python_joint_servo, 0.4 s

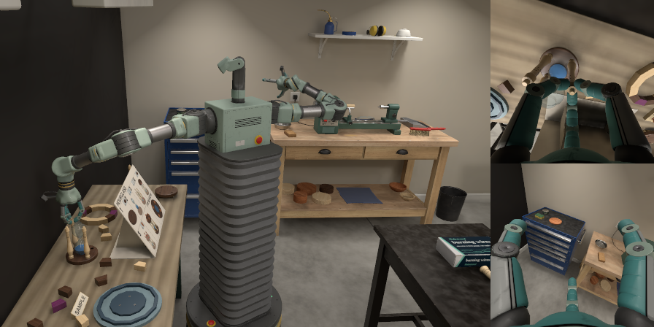R joints 94 114 -65 138 -138 58 -37, 385 -513 587, 96 -19 -19, -24 -92 -29, 142, tips 0 -82 147, 71 41 147, -71 41 147. L joints 88 110 -117 66 -99 76 -53, 90 775 158, -1 0 -100, 96 26 -1, 9, tips 0 12 145, 11 -6 145, -11 -7 145. Torso joints 495. Base. Camera -1510 1016 1014, 76 -53 -37, -56 -83 4
right.servo_j([1.645, 1.988, -1.126, 2.406, -2.414, 1.008, -0.649])
right.gripper.move(0.142)
right.move_thumb(0.000, -0.082, 0.147)
right.move_index(0.071, 0.041, 0.147)
right.move_middle(-0.071, 0.041, 0.147)
left.servo_j([1.541, 1.921, -2.039, 1.153, -1.724, 1.331, -0.928])
left.gripper.move(0.009)
left.move_thumb(0.000, 0.012, 0.145)
left.move_index(0.011, -0.006, 0.145)
left.move_middle(-0.011, -0.007, 0.145)
torso.move(0.495)
base.move(0.000, 0.000, 0.000)

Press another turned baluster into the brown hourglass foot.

right.servo_j([1.644, 1.983, -1.119, 2.411, -2.420, 1.020, -0.646])
left.servo_j([1.589, 1.903, -2.141, 1.122, -1.673, 1.271, -0.931])
left.gripper.move(0.040)
left.move_thumb(0.000, -0.020, 0.120)
left.move_index(-0.029, 0.015, 0.103)
left.move_middle(0.028, 0.015, 0.104)
